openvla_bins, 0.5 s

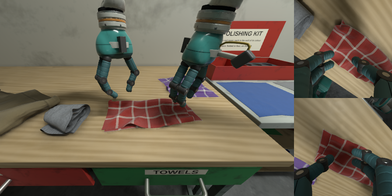R 103 -4 282, -10 81 57, -76 31 -57, 35, tips 0 -27 146, 12 25 147, -12 25 147. L -76 -25 308, 1 89 45, 77 -29 57, 34, tips 0 26 145, 12 -25 146, -12 -25 146. Base. Head 0 33. Camera 1055, 0 -84 -54

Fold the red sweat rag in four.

108 137 115 136 183 162 70 128 128 128 128 128 128 128 128 128 145 116 146 123 185 155 69 128 128 128 128 128 128 128 128 128 128 128 128 128 128
